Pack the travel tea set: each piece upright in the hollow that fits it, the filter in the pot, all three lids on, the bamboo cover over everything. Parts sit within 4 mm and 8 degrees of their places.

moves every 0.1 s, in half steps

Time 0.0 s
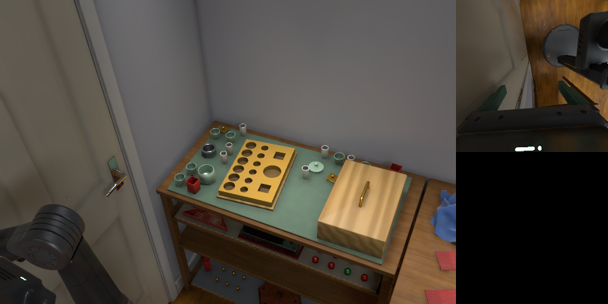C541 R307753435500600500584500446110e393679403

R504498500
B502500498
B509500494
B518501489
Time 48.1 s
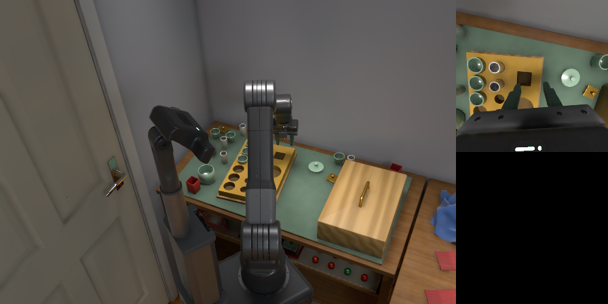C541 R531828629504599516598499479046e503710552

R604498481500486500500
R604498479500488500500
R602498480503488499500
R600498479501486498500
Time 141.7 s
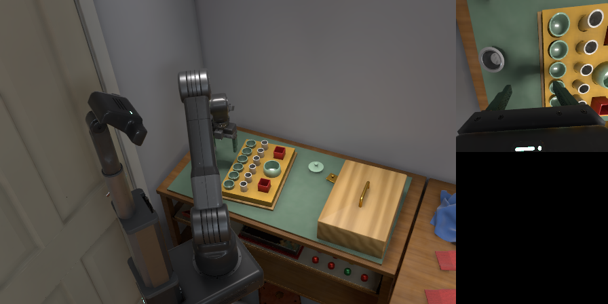C541 R463830633500600500592500461086e453706567

R429498580
R433504577
R439512571
R449528556
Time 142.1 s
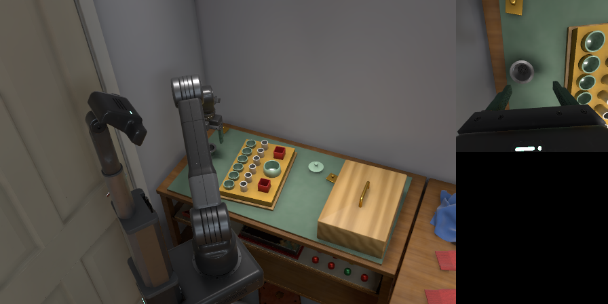C541 R450832650500600500592500461086e446716575

R467550536
R482554520
R493540508
R497522501
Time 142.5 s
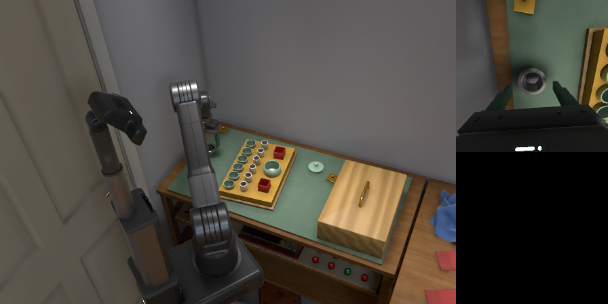C541 R446842654500600500592500461086e442725582

R499512497
R501506498
hold
hold
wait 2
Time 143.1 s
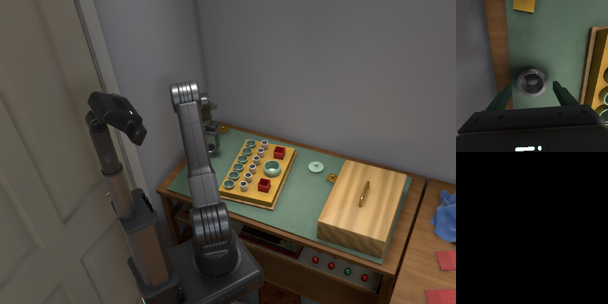C541 R446843654500600500592500462086e442726583

R501512498
R501522498
R501522498
R499514497
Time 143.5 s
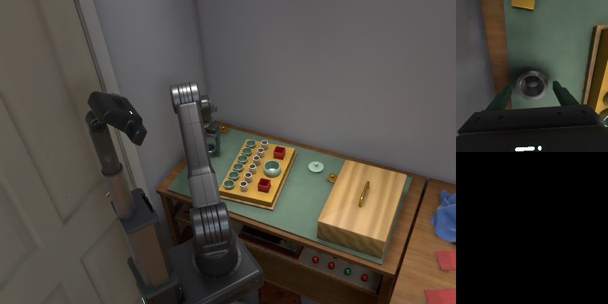C541 R446847654500600500592500462086e442728584

R499506497
hold
hold
R501498498500500500476
hold
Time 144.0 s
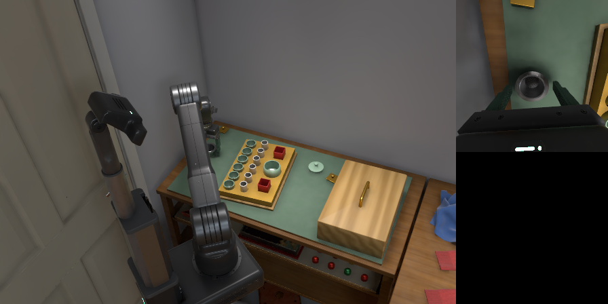C541 R446848654500600500592500462086e442728584

hold
hold
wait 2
R501482498500500500492
R501454498
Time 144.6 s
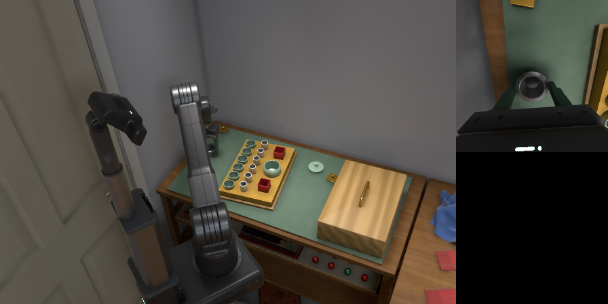C541 R446848654500600500592500462069e442728584

R511426492
R529412477
R552418462
R573440449
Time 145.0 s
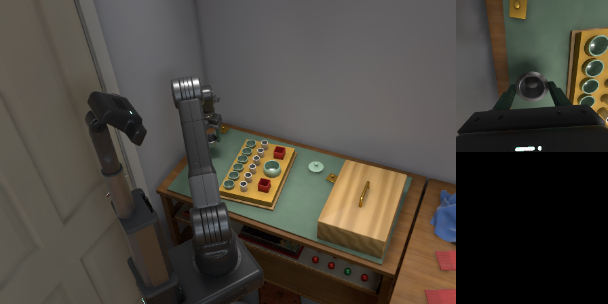C541 R452830650500600500592500461069e446716576

R586464442
R592480439
R593492437
R594496435
